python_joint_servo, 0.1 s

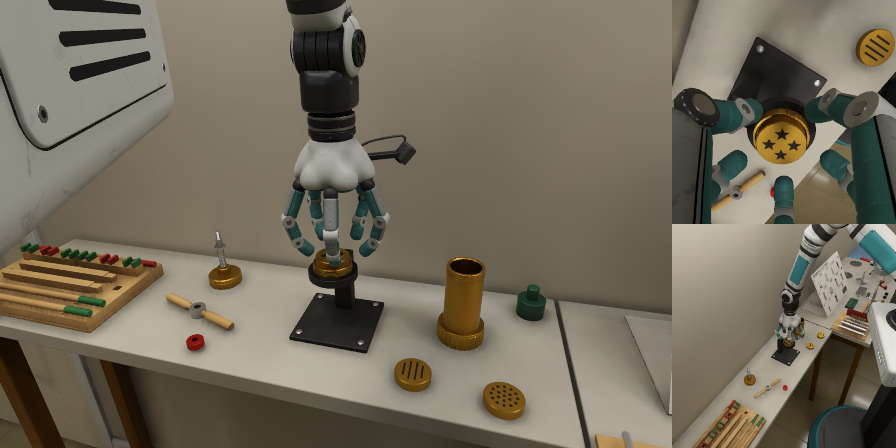R joints 28 50 110 0 19 -160, 475 -215 151, 0 0 -100, -67 75 0, 65, tips 0 -41 146, 38 -13 147, 24 32 147, -24 33 147, -39 -13 147. Torso joints 910. Base. Camera -67 -163 433, 90 -9 -42, -12 -99 -5
arm.servo_j([0.482, 0.880, 1.926, 0.008, 0.336, -2.791])
arm.gripper.move(0.065)
arm.move_thumb(0.000, -0.041, 0.146)
arm.move_index(0.038, -0.013, 0.147)
arm.move_middle(0.024, 0.032, 0.147)
arm.move_ring(-0.024, 0.033, 0.147)
arm.move_little(-0.039, -0.013, 0.147)
torso.move(0.910)
base.move(0.000, 0.000, 0.000)

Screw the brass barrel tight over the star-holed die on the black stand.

arm.servo_j([0.551, 0.864, 1.910, 0.006, 0.368, -2.823])
arm.gripper.move(0.066)
arm.move_index(0.039, -0.013, 0.147)
arm.move_middle(0.024, 0.033, 0.147)
arm.move_little(-0.040, -0.013, 0.147)
